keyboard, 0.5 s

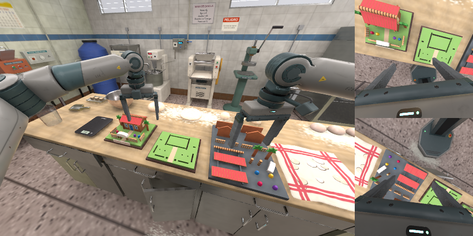R 268 329 307, 0 100 0, -100 0 -9, 128. L -171 342 487, 0 100 0, 100 0 9, 128. Base. Camera 593, 0 58 82, 100 0 0

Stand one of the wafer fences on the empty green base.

R> a1 L> a1 B 15 4 5.6
